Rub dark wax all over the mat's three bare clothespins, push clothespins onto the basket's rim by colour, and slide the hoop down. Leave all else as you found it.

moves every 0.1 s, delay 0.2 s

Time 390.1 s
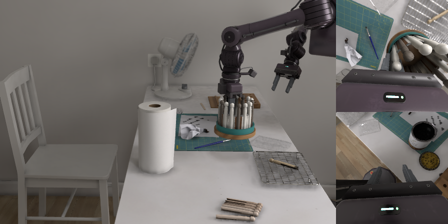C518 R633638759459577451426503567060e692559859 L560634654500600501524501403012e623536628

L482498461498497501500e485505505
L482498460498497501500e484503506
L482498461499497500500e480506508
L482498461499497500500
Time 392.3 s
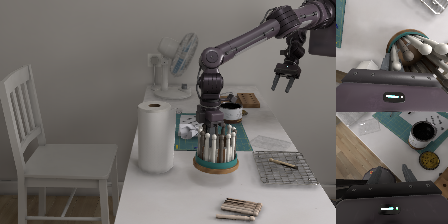C518 R633638759459577451426503567060e692559859 L537648610500600501536501407012e600546639

L502517500
L503511500
L502506500
L502503500
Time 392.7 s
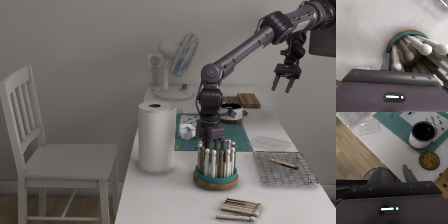C518 R632638759459577451426503567060e692559859 L537660610500600501536501407012e596551643

L501503501
L501505501500500500510
hold
hold
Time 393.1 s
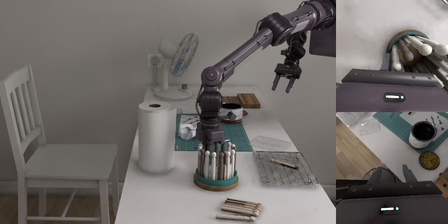C518 R633638759459576451426503567060e692559859 L537661610500600500536500407012e595552644

hold
hold
hold
L502502501
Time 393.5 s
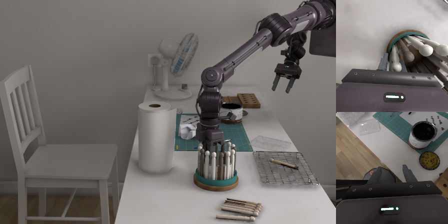C518 R633638759459576451426503567060e692559859 L537662610500600500536500407022e595553644

L502495501
L502485501
L501468500
L502454501
L503448501
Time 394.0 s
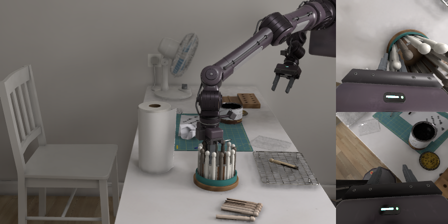C518 R632638759459577451426503567060e692559859 L537659609500600500536499407022e596551643

L503451501
L502464501
L501478501
L501490501
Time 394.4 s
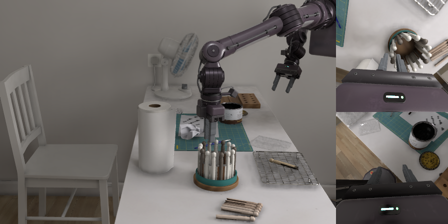C518 R633638759459576451426503567060e692559859 L537638609500600499536500407022e602543637

hold
hold
L506497504500500500540
L511494508500500500540e512496492
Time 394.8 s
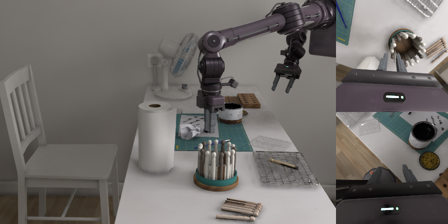C518 R632638759459577451426503567060e692559859 L537633610500600500536500407022e603542637

L520489514500500501540e525492486
L529485521501500501540e533484484
L536481526501500500540e536474487
L539479530500500500540e536469492
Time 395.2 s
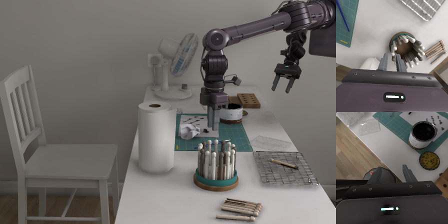C518 R632638759459577451426503567060e692559859 L541630613500600500536500407022e610540633

L540479532500500500540e536472495
L539479532501500500528e535475498
L534482527e529481500
L528486522
